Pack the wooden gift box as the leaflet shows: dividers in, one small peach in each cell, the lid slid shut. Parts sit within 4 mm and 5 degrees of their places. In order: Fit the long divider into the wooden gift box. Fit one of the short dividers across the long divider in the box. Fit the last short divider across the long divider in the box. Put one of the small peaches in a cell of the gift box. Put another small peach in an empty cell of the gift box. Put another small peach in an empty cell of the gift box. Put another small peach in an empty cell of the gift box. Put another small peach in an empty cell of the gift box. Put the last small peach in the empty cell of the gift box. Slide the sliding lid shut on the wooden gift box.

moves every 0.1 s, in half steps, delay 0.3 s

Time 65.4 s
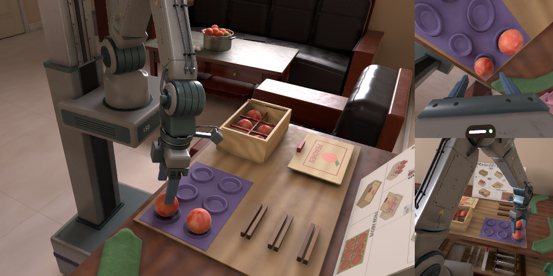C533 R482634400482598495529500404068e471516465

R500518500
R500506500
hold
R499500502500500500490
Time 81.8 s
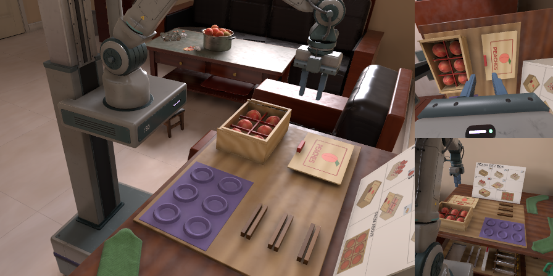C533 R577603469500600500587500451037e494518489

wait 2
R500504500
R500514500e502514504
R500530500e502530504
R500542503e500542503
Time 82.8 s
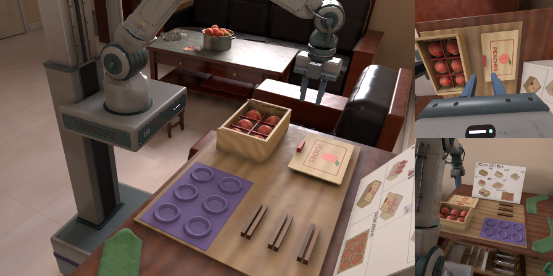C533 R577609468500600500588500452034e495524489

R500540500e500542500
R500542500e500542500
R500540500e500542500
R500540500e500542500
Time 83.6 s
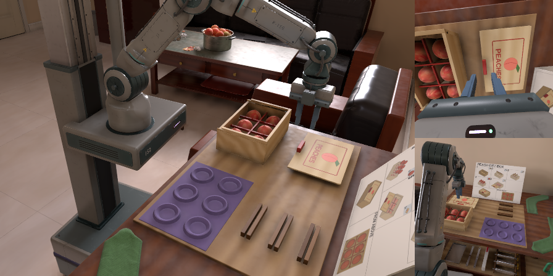C533 R577628468500600500588500452034e495543489

hold
hold
hold
R500516500
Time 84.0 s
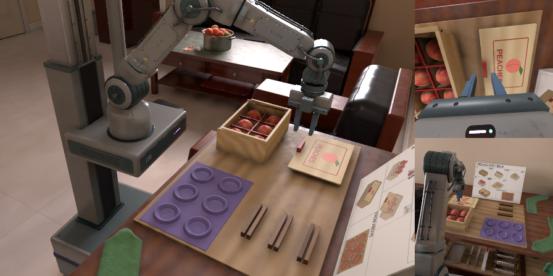C533 R577632468500600500588500452034e495548489

R501534498497500500496
R503550497
R501552498499498502493
R500548497
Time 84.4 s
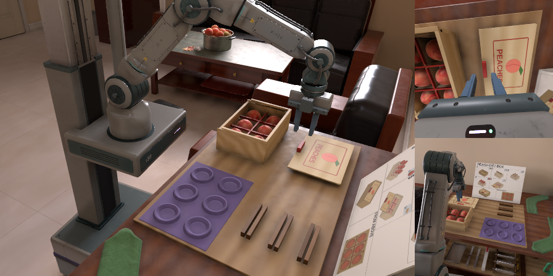C533 R577633468500600500588500452034e495548489

R501538498500500500500
R500520500
hold
hold
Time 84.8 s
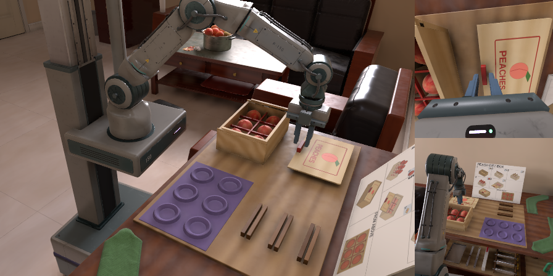C533 R577644468499600499588500453023e498551488

R500500500500500500478
hold
hold
hold
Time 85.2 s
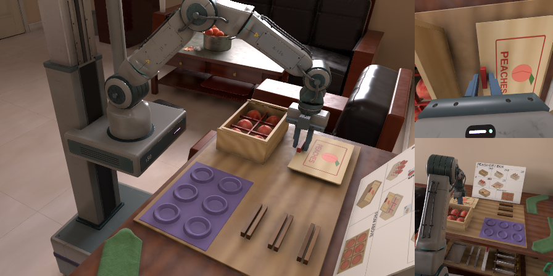C533 R577646468500600499588500452023e499552488

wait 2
R500482500
R500458500
R495426503
R482410509
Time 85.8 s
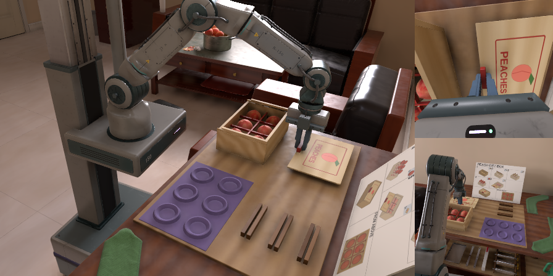C533 R577646468499600499588500452011e499552488

R448420525
R415448544
R392474556
R385492558
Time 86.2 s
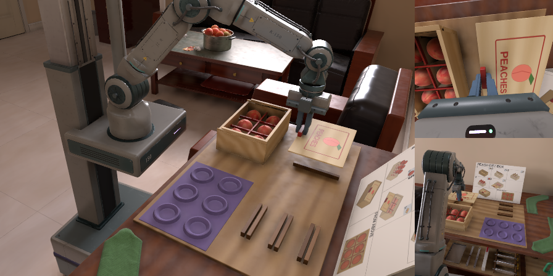C533 R575631469500600499588500452011e494548489

R382500559
R384500560
R385500561
R385500558
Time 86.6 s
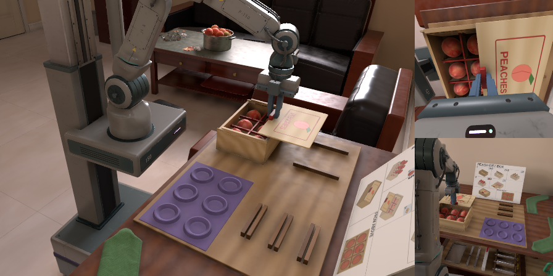C533 R552626481500600499588500452011e475535498

R385500558
R384500560502498501500
R384500560
R386500557
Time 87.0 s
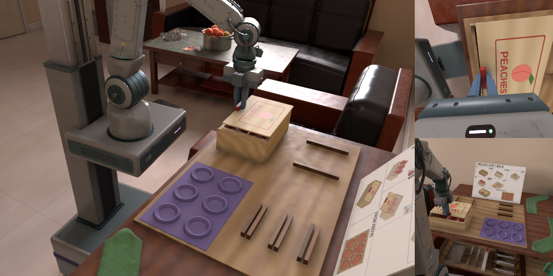C533 R528626494500600499588500452011e454528508

R393502555
R405506549
R437518533
R468526517
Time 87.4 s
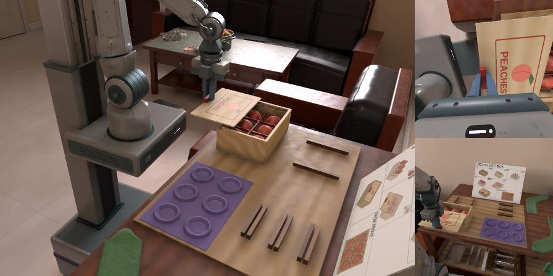C533 R504626507500600500588500453011e429527518

R489520507
hold
hold
hold
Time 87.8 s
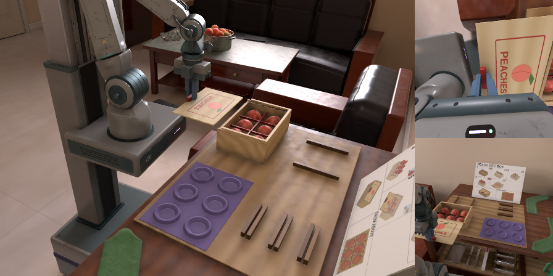C533 R492631513499600500588500453011e415530522

R511498496498500499500
R521498494
R523500493
R518502491
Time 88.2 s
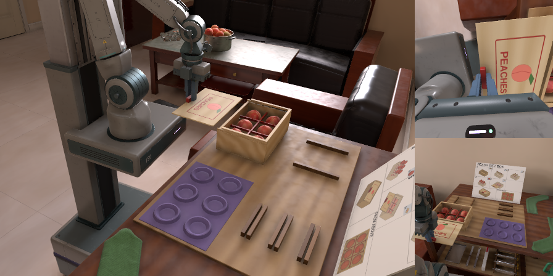C533 R492631513499600500588500453011e415530522

R514504493
R515506491
R526506487
R534502481
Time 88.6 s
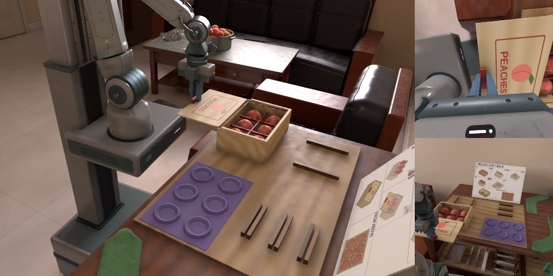C533 R496631511500600499588500453011e420529521

R524500486
R509500495498500499500
hold
hold
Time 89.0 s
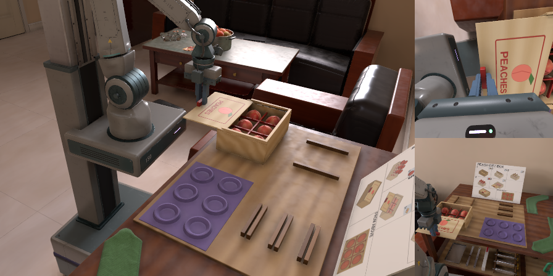C533 R502632508500600499588500453011e426528519

R518498491
R536498481500502500500
R554500472
R558500470500500500510
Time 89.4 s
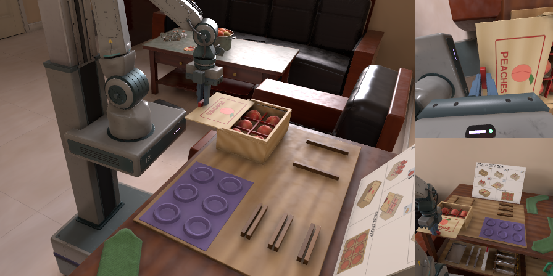C533 R503632508500600499588499453011e428528519

R562498468500500500506
R563500467
R561500467
R555500470
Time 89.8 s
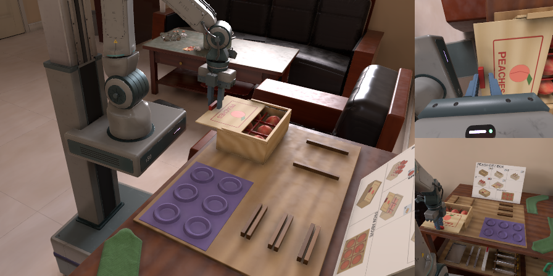C533 R514632502499600499588500453019e438527514

R543500479
R530500486
R518500491
R509500495
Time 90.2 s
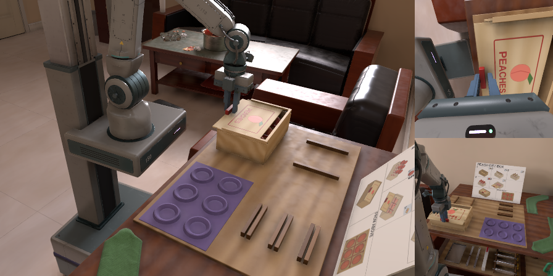C533 R526632496499600499588500452017e451527509

hold
hold
R503500500501500498509
hold
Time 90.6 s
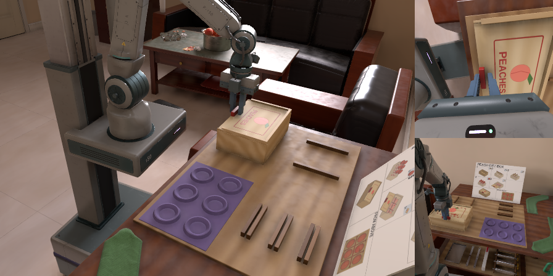C533 R529632494499600499588500452017e455528507

R501500498500500500500
hold
R499498502500500500511
R499484502
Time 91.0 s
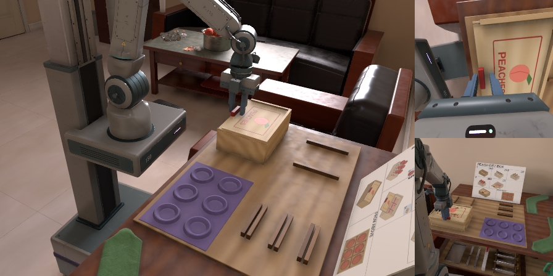C533 R530632494500600499588500452026e455528507

R499464502500500500523
R496442502
R489426504500500500535
R478414511
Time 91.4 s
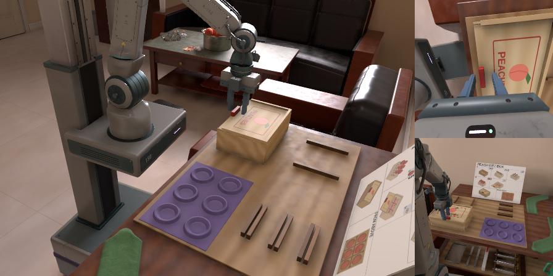C533 R529630494500600499588500452052e454528507

R472412516500500500520
R475428515
R481450510
R491476505
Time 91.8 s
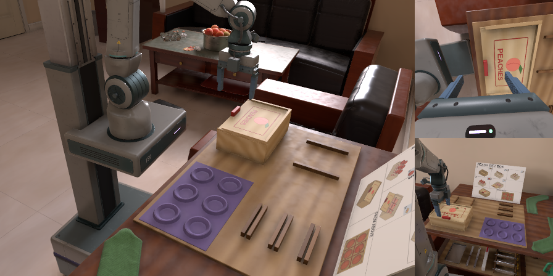C533 R526613495500600499588500452109e446527511

R496492502
hold
hold
hold
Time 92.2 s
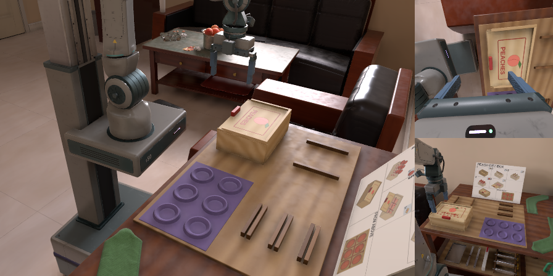C533 R523604498500600499588500452110e438527514

hold
hold
hold
hold
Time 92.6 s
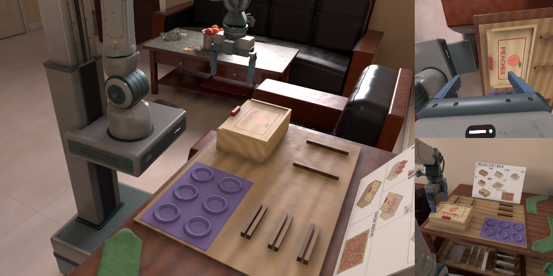C533 R523604497500600499588500452110e438527514

hold
hold
hold
